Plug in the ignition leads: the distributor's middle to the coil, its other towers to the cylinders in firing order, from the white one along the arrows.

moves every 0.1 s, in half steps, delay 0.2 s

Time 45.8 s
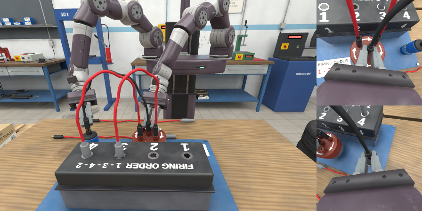C523 R433566370530569434409500458016e436464429 L487567370478569431405499530016e536476439

R504530500 L502548500
R497502492502500500500 L497504492502500500500
hold
R496498494
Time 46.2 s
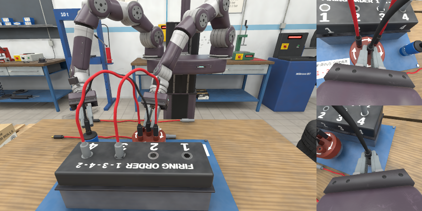C523 R433567370530567433409499458016e436466428 L487567370477567429405499530016e536479439

L496504494
hold
hold
R496508494500502502500 L496502494
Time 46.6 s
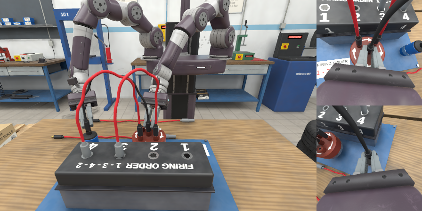C523 R433567370531568434409500458016e436465429 L487567370478567430404499530016e537478439

R497520492 L496500494
R497530490502502502500
R497534490
R497536492
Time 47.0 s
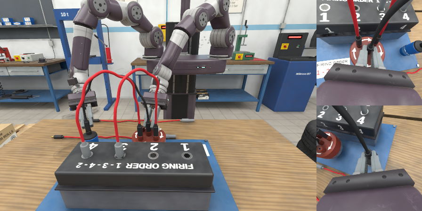C523 R433568370530568434409500458016e436466428 L487567370478567430404499530016e536478439

R496504494502500500500 L498504494
hold
R498504494
hold
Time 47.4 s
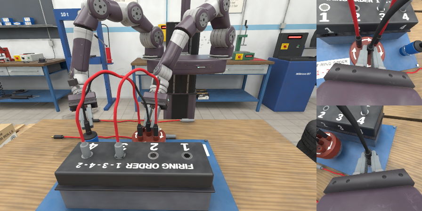C523 R433568370531567433409500458016e435467428 L487567370477567430405499530016e537478439

hold
R498502494
R498500494
hold
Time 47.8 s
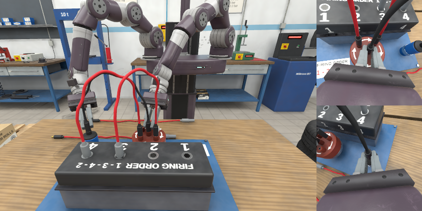C523 R433568370532568434410501457016e435466428 L487567370477567430405499530016e537478439

hold
R498500494498502500513 L498504494500500500513
hold
R500500498
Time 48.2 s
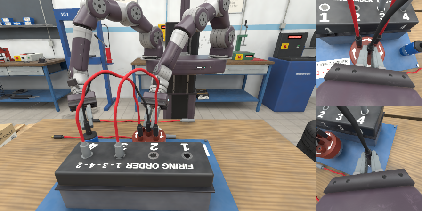C523 R433568370532568434409501458021e435466428 L487567370478567430404499530016e537478439

hold
hold
hold
R503494508 L505492508
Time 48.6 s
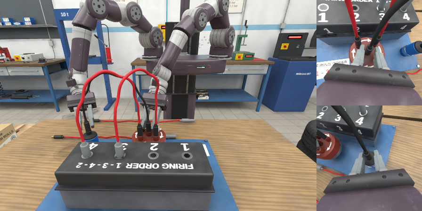C523 R432568369531567433409501458029e435466428 L487568369478568430404499530029e536478439

R499486514 L507486515
R494482523502500502500 L514484523500500498500
R492480529504500504500 L525482530501502494500
R493482535505500508500 L539482535501504488500
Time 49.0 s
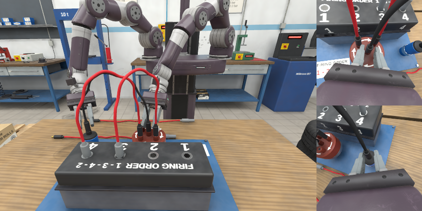C523 R432567371531568433409500458029e435465429 L487566371478568430405499530029e537477440

R495484539509500511500 L555484538500504480500
R501488538511500513500 L569490538502506474500
R507496534515498517500 L577498534503508468500
R512502529518496521500 L580504525503510464500
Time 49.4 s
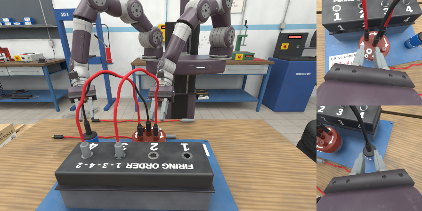C523 R430563378526573437409497458029e436459433 L496563378483570431406509533029e540469444

R516504523518494523500 L580506519505512461500
R520506520518492523500 L575504514505512461500
R524506518518490523500 L571504510505510461500
R527506514518486525500 L565504507505510461500
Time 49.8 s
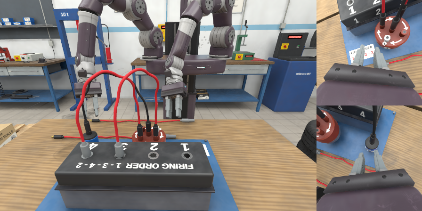C523 R432564384516583447412488455029e441452434 L513564383496575434415532541029e543463445

R529506510518484525500 L560504503505512461500
R530506503518482525500 L556502497507512463500
R532506501518482527500 L554500496509512463500
R530504499516480527500 L550500494509512465500
